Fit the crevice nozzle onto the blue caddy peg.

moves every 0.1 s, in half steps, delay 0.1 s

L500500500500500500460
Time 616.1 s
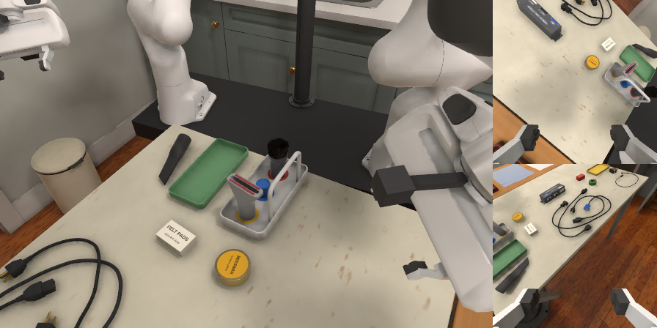C544 R380589409519563425402506480080e458524520 L536588305445583510484477596080e587518414

L494502505499504498500
L485506516497510497500
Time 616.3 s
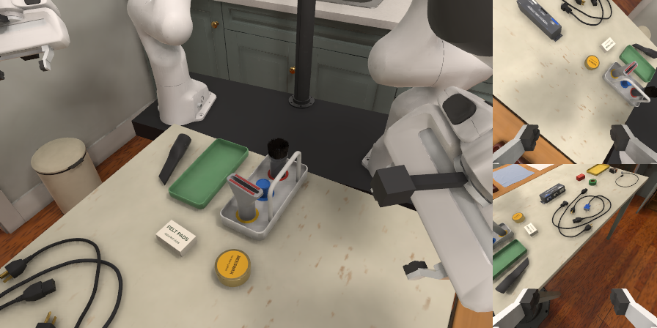C544 R380589409519563425402506480080e458524520 L535588305445583510484477596080e587518414

L466510535496522495500
L448516553492536494500
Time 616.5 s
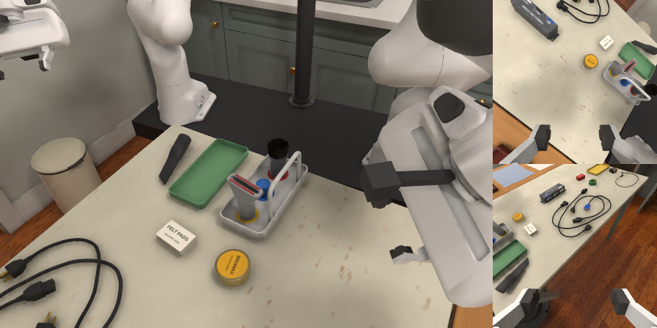C544 R380589409519563425402506480080e458524520 L533589307446583512489479597044e587517414

L435522565491542492500
L428524570491544492500
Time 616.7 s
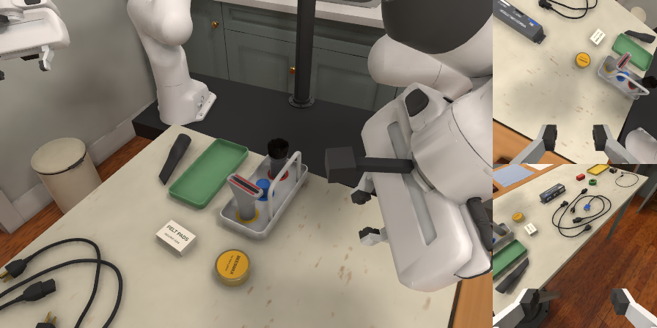C544 R380589409519563425402506480080e458524520 L527591314451585517504482598040e586517416

L428526573492546494500
L428528573493548495500
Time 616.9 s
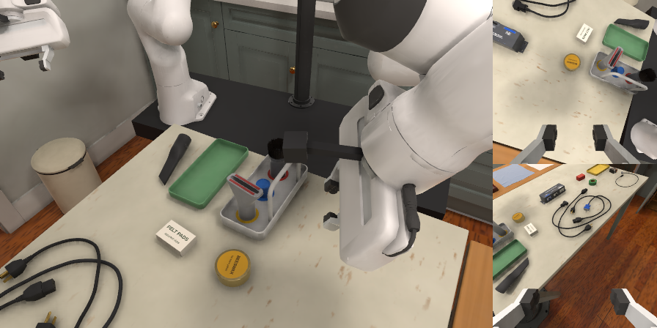C544 R380589409519563425402506480080e458524520 L519594321457587522520485597040e585517417

L428530573496546495500
L425532573497546497500
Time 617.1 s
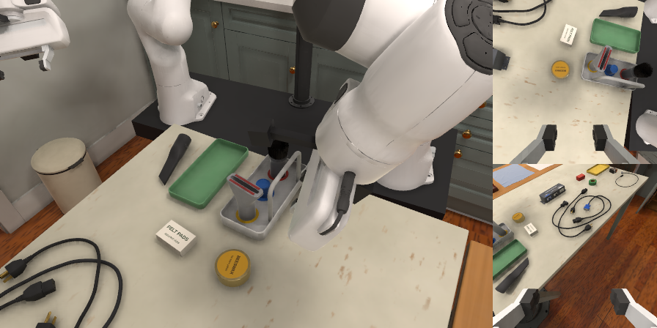C544 R380589409519563425402506480080e458524520 L511597329463589528538487592040e584518417

L427530574499546498500
L428532573500546500500
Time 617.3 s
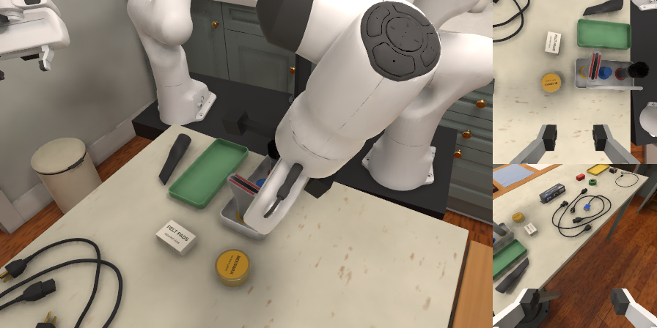C544 R380589409519563425402506480080e458524520 L502601338469589533553488584040e583518416

L427532571500544500500
L427532571501544502500
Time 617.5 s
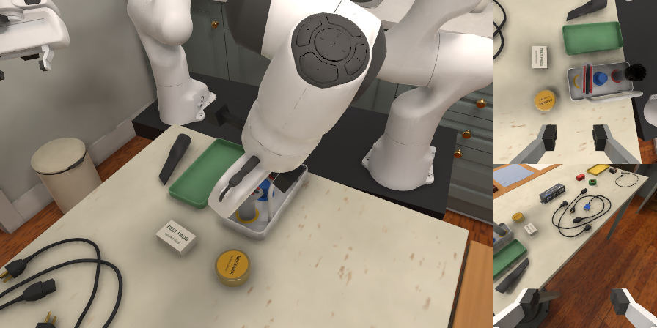C544 R380589409519563425402506480080e458524520 L495604346476589538567487573040e581518414

L430534572504546502500
L431534570505546503500
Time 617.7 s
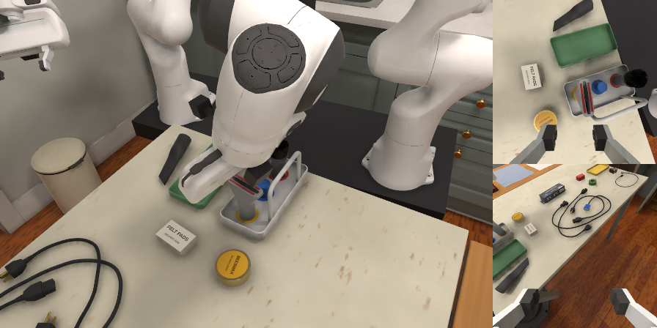C544 R380589410519563425402506481080e458524520 L486608353482589542579487560040e578519410

L428536570507546505500
L431536570508546506500
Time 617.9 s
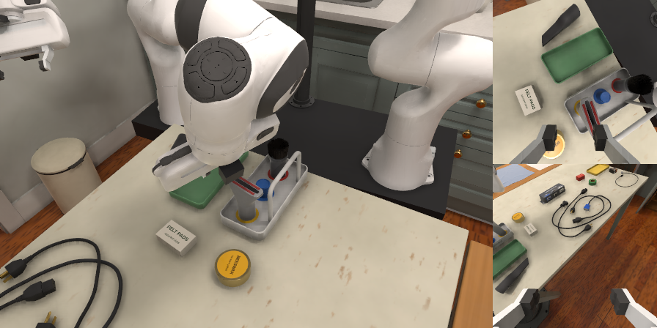C544 R380589409519563425402506481080e458524520 L479612361489588546588487545040e574520406

L433536566509546508500
L435536565511546506500
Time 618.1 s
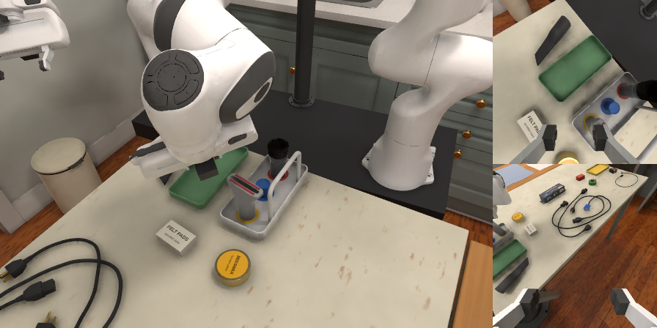C544 R380589409519563425402506481080e458524520 L471616369496586551595488527040e570523400

L436536566512546508500
L438538562516546510500
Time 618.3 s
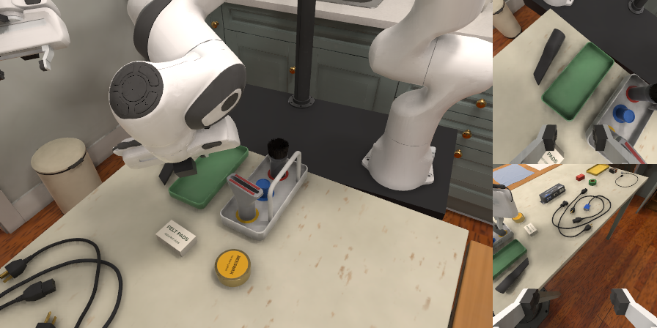C544 R380589409519563425402506481080e458524520 L464619376504584554599490509040e564527394

L439538561516544510500e441556448
L439542561516540510500e439562455
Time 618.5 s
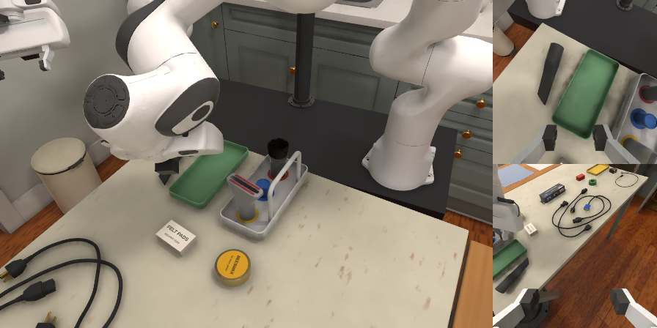C544 R380588409519563425402506481080e458524520 L457623383511581558599493491040e557532389

L444540557512530508500e443558470
L450538549508518506500
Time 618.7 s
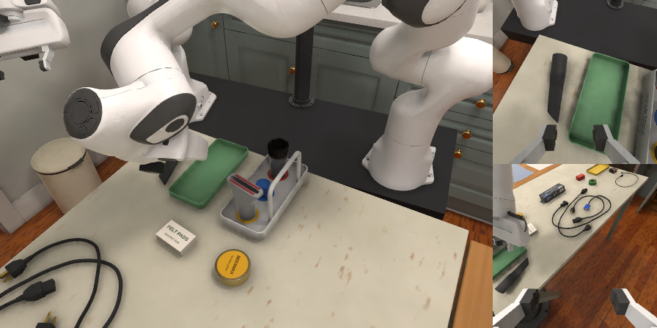C544 R380589409519563425402506481080e458524520 L450628389517578561597498476040e551539384

L462530536504508505500
L477522523501502502500
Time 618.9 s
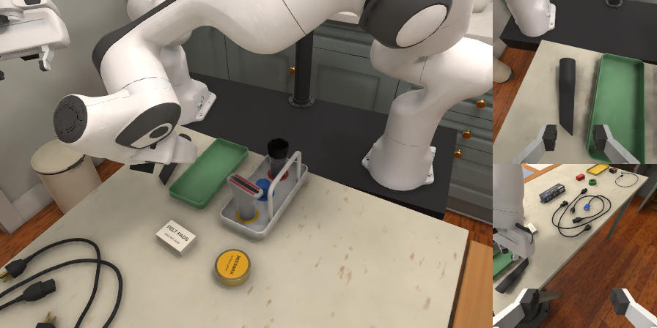C544 R380589409519563425402506481080e458524520 L445632394520576561595500470040e545544382

L488510510
L497504503
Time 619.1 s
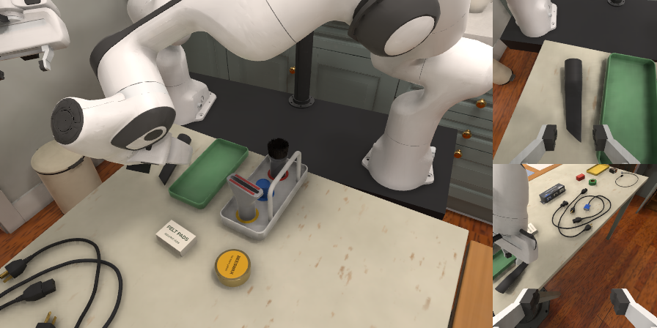C544 R380589409519563425402506481080e458524520 L443634396520576561595500469040e542547381

hold
hold
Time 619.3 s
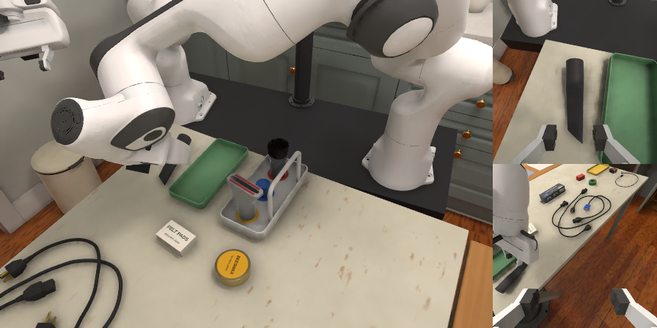C544 R380589410519563425402506480080e458524520 L443634396520576561595500470040e542547381

L501502502
L501512504
L502526509
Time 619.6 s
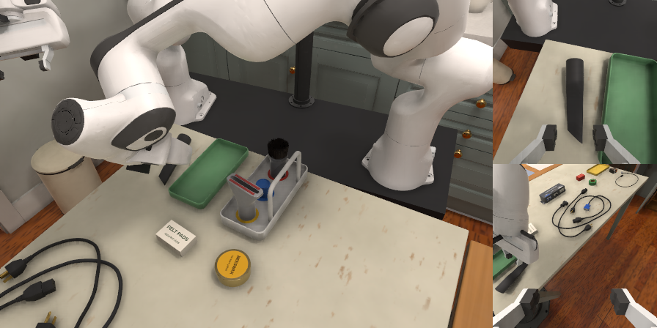C544 R380589409519563425402506480080e458524520 L443634396519576561595500470040e542547381

L505542515
L507552518
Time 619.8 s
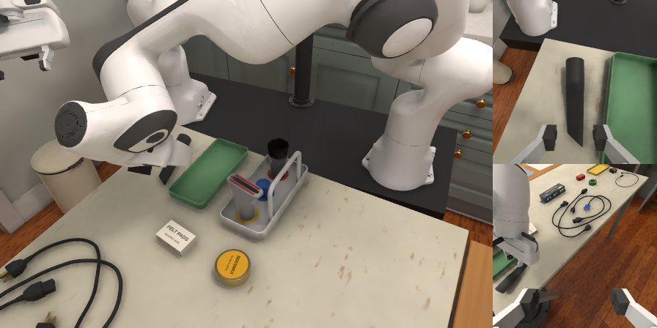C544 R380589409519563425402506480080e458524520 L443637397519576561595500470040e542548381

L506552519
L505544515
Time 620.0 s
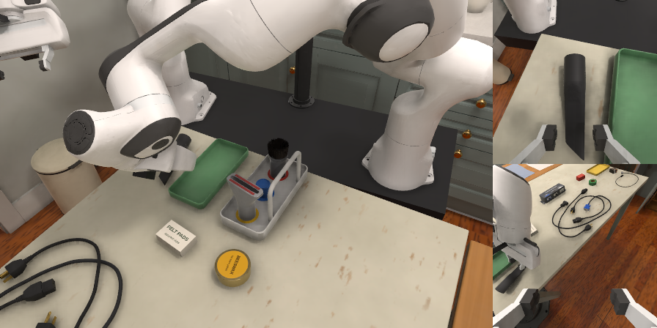C544 R380589409519563425402506480080e458524520 L444643399519576562595500470040e541549381

L504530510
L502518506
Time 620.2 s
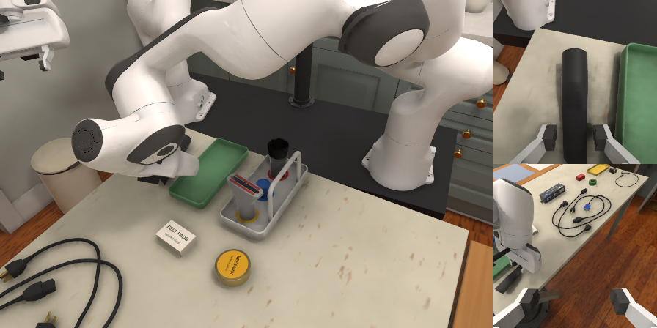C544 R380589409519563425402506480080e458524520 L444648401519576562595500470040e539550381

hold
L500502500
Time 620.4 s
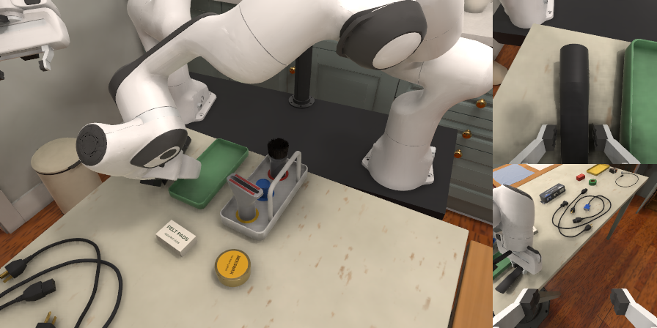C544 R380589409519563425402506480080e458524520 L445650402519576562595500470040e539551380

L500500500500500500460
L500500500
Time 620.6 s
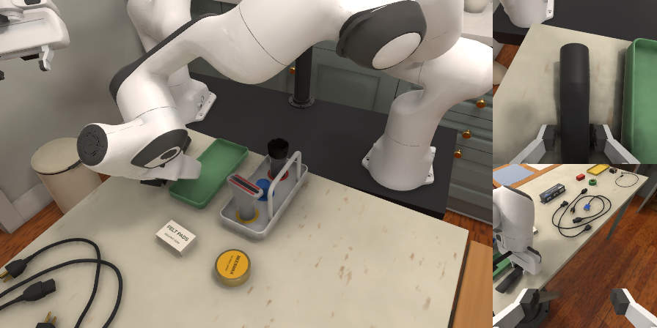C544 R380589409519563425402506480080e458524520 L445650402519576562595500470040e539551380

hold
hold
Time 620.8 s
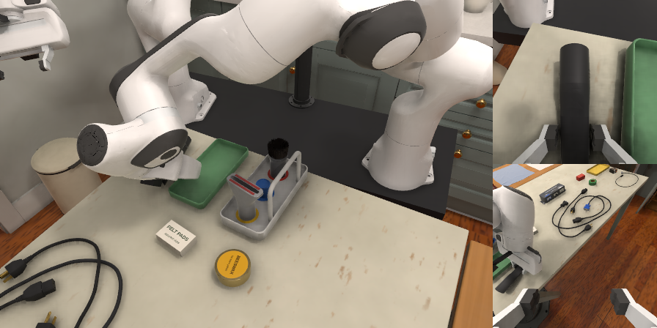C544 R380589409519563425402506480080e458524520 L445650402519576562595500470030e539551380

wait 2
L500498500
L500486500
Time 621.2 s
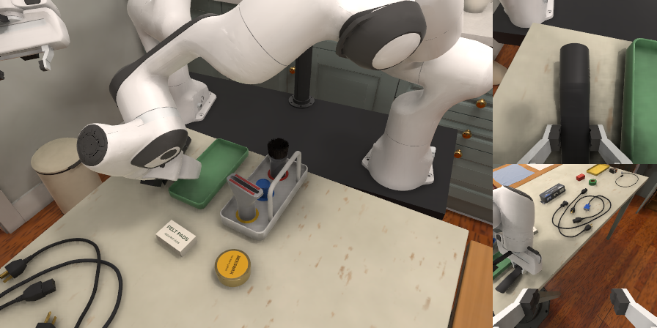C544 R380589409519563425402506480080e458524520 L445650402519576562595500470029e539551380

L500468500
L502446499
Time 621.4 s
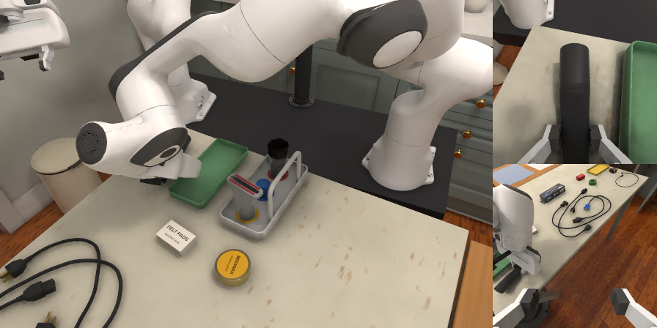C544 R380589409519563425402506480080e458524520 L445648402519576562595500470029e539551381

L503432497
L503430497
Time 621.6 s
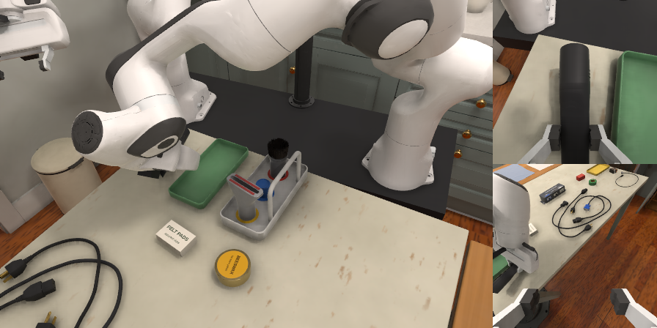C544 R380589409519563425402506480080e458524520 L445642402519577561595500470029e541548382

L504442499
L504466499
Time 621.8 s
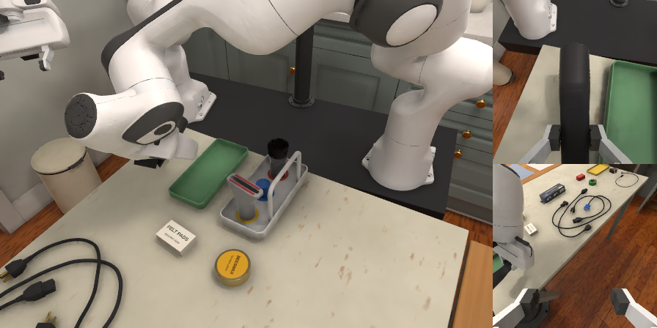C544 R380589409519563425402506480080e458524520 L445634401519577561595500470029e543544383

hold
hold
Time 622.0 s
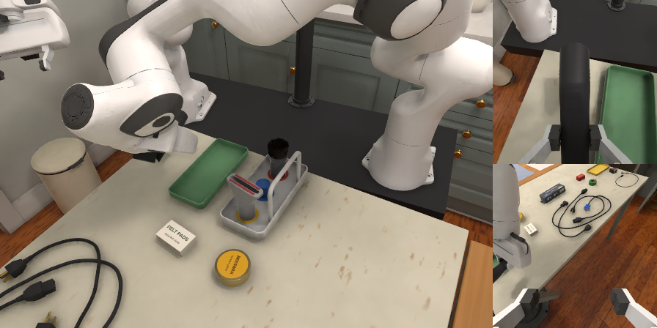C544 R380589409519563425402506480080e458524520 L446631401519577561595500470029e545543384

hold
L503486497492500499500
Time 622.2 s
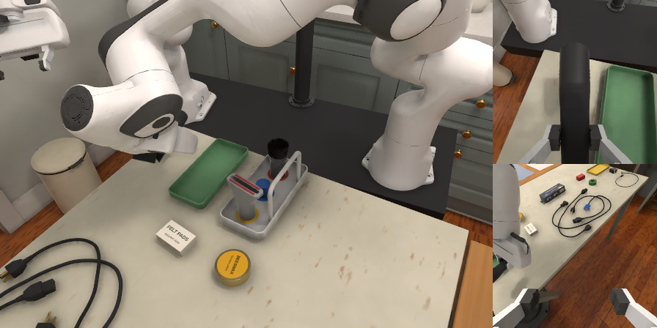C544 R380589409519563425402506480080e458524520 L446631401519576562595500470029e545543384

L510472494483498499500
L521448490469498498500
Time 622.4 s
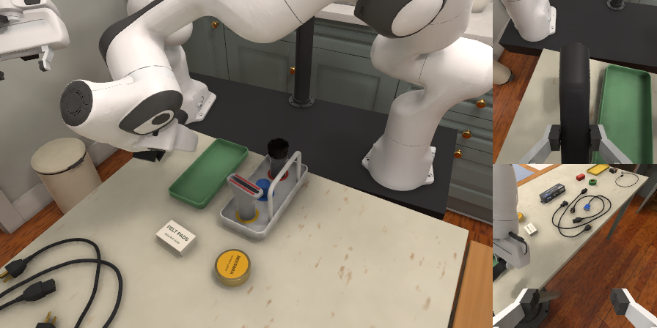C544 R380589409519563425402506480080e458524520 L446629401519579559595498470029e545542385

L534432484458498494500
L543422479451496495500
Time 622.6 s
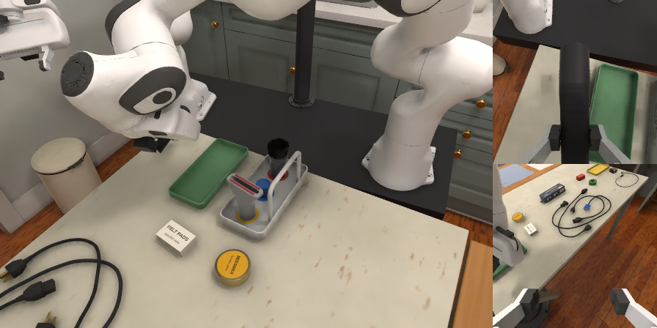C544 R380589409519563425402506480080e458524520 L449623399520585548596494472029e548537389

L550424475448496498500
L556430473448496498500
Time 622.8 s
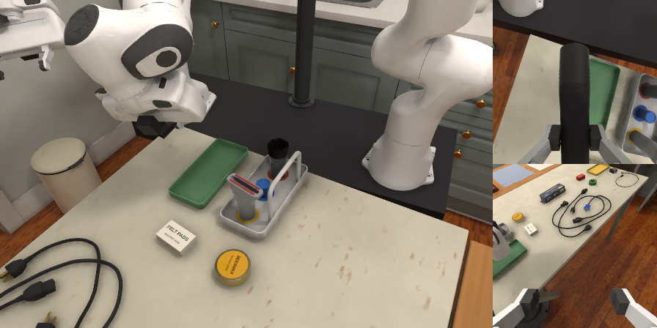C544 R380589409519563425402506480080e458524520 L454615397520593532596487476029e554530397

L560434472445496498500
L563442469445494500500
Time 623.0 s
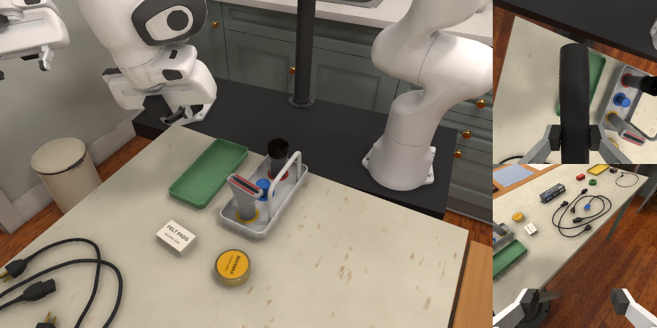C544 R380589409519563425402506480080e458524520 L460608394520597514597482481029e561524406

L565448468444494503500
L566458466444494503500
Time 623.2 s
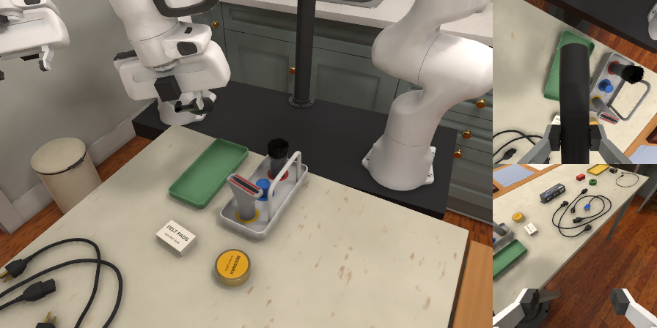C544 R380589409519563425402506480080e458524520 L467601391519598494597480487029e569521414

L569468467446494505500
L567478468446496508500
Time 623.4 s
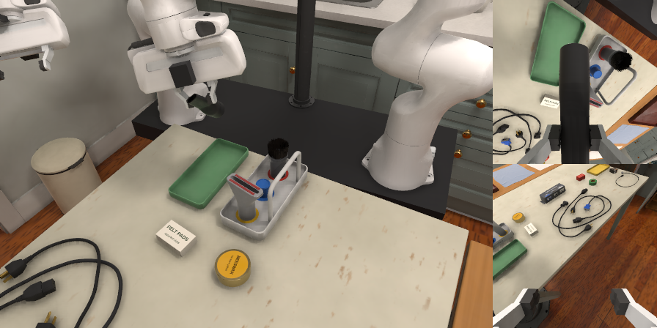C544 R380589409519563425402506480080e458524520 L474597387518595475598480494029e577518423

L565488468444496509500e564508585
L560500469444496512500e557514583
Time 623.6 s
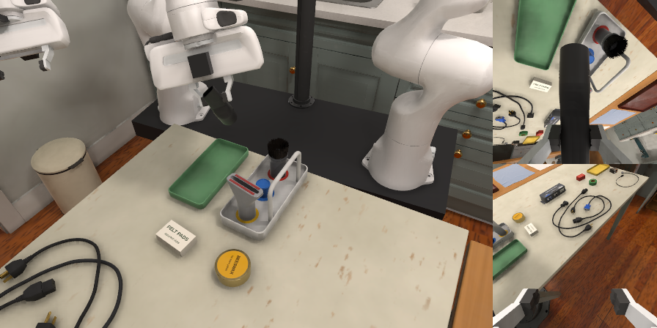C544 R380589409519563425402506480080e458524520 L482595384516589456598482500029e585518431

L559510473444498512500
L556526473445498513500
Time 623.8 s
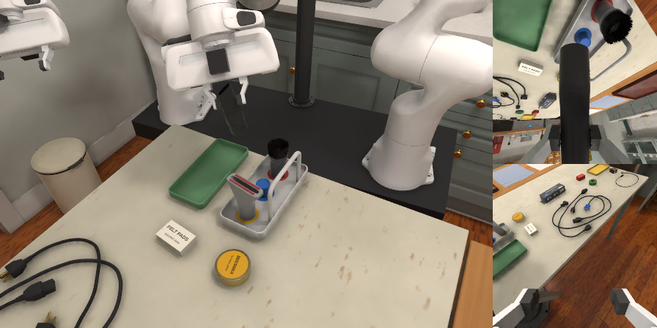C544 R380589410519563425402506480080e458524520 L488595380513578439599487505029e591520440

L548544476449500515500
L540564482461502510500
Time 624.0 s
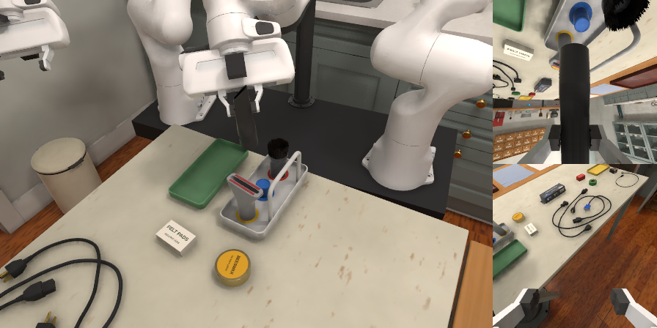C544 R380589410519563425402506480080e458524520 L494599378510565425600494508029e595522448

L531578487476502505500e477512531
L519570491490500504500e467512526
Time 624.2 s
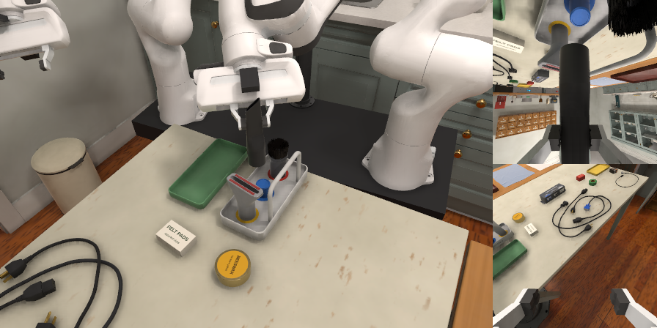C544 R380588409519563425402506480080e458524520 L498606376507555417600498508029e595524453

L509550498498500501500e470512523
L503530500e480510517
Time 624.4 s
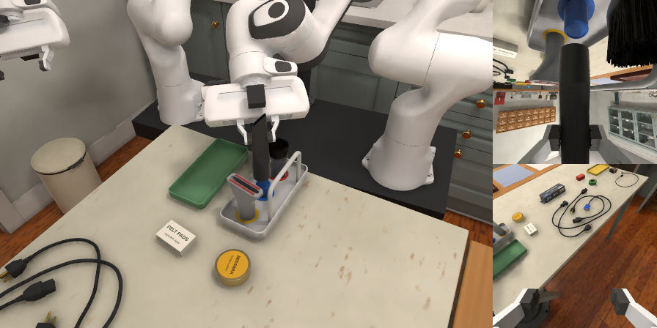C544 R380589409519563425402506480080e458524520 L500613375507552415600500508029e591525456

L502518499e489508512
hold
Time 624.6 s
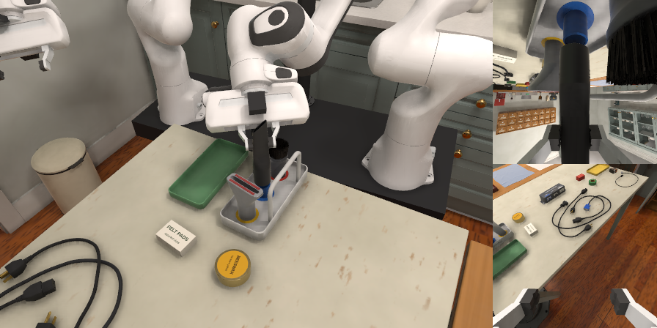C544 R380589409519563425402506480080e458524520 L500616375507552415600499508029e589526458

hold
L500500500
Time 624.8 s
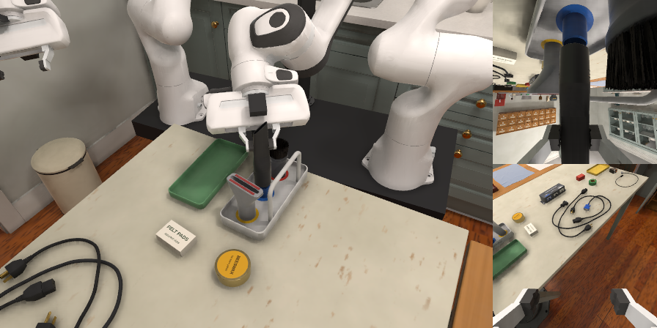C544 R380589409519563425402506480080e458524520 L500616375507553415600499508029e588527459

hold
hold
L500502503e499504508
